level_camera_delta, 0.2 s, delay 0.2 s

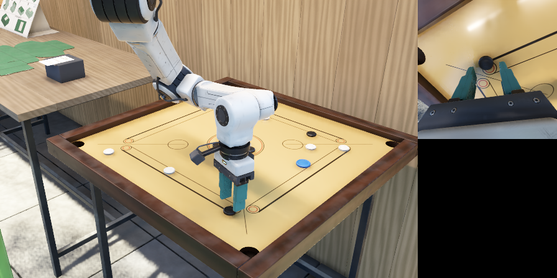R 57 591 840, 0 100 0, -51 0 86, 46. Base. Camera 626, 0 46 89, 100 0 0

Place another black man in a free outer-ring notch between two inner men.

R500504499500500500500 B500500500
